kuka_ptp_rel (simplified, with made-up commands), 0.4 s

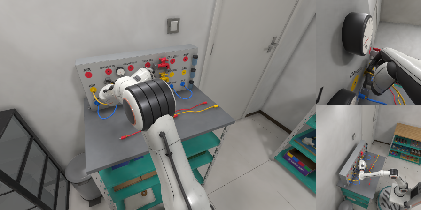R joints -9 30 92 -123 94 115, 772 -153 141, 48 -64 -60, -3 -69 72, 0, tips 23 52 154, 26 78 157, 9 64 89, -14 61 80, -31 59 73. Torso joints 357. Base. Head -23 38. Camera 19 122 586, 72 -31 -62, -40 -92 0

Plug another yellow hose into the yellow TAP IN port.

PTP_REL {A1 -0.09, A2 -0.54, A3 0.85, A4 -0.06, A5 0.44, A6 0.29}
GRIP(2.4)
SET_thumb({thumb_x -3.5, thumb_y -25.6, thumb_z 12.1})
SET_index({index_x -5.0, index_y 24.5, index_z 14.0})
SET_base({forward 0.6, left 0.0, turn_left 0.02})
